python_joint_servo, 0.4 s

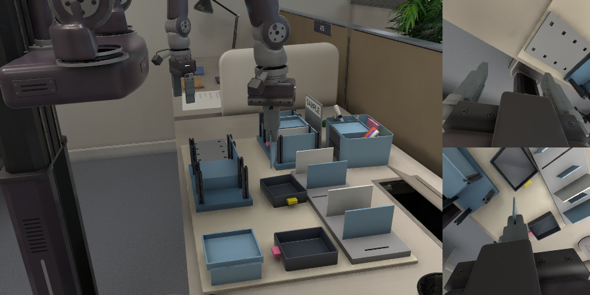R joints -5 29 39 95 -1 16 -60, 410 -158 205, 1 0 -100, 91 -41 1, 2. L joints 40 27 44 115 -1 -6 -19, 242 340 176, -1 -1 -100, 34 -94 0, 94. Torso joints 840. Base. Camera 194 -982 534, 11 92 -39, 99 -14 -5
right.servo_j([-0.088, 0.514, 0.680, 1.658, -0.017, 0.284, -1.049])
right.gripper.move(0.002)
left.servo_j([0.696, 0.470, 0.774, 2.013, -0.010, -0.106, -0.334])
left.gripper.move(0.094)
torso.move(0.840)
base.move(0.000, 0.000, 0.000)

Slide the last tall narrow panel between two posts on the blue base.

right.servo_j([-0.267, 0.428, 0.723, 1.767, -0.009, 0.221, -1.176])
right.gripper.move(0.000)
left.servo_j([0.696, 0.471, 0.774, 2.013, -0.014, -0.106, -0.331])
